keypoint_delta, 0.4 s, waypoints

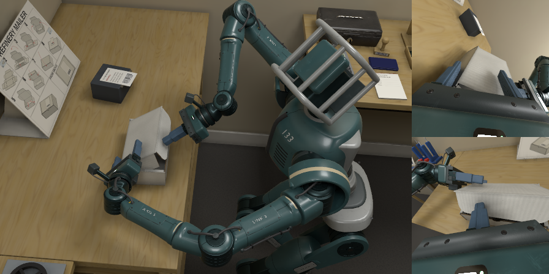R -82 1070 1017, -82 50 -28, -32 0 95, 0. L -200 1100 991, 4 17 99, 69 -72 9, 85. Base. Camera 2050, 2 72 70, 100 -3 0

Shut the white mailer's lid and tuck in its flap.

R485524488502500497500500506 L502502500504511498498493500 B500500500
